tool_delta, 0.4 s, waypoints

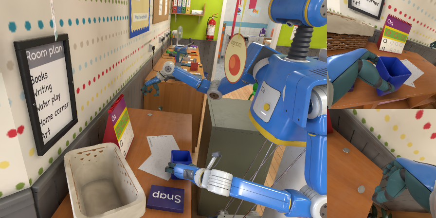R -56 510 1319, 0 100 0, -99 0 15, 28, tips 16 17 107, 16 76 108, 6 44 74. L 108 578 720, 0 50 87, 100 0 0, 77, tips 15 0 125, 21 -93 127, 4 -91 125. Base. Camera 642, 2 41 91, 100 -6 0

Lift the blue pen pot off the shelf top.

R501500512t500500500i500499500m500500500 L524499489500500500485t500486502i500506502m500510499 B500500500
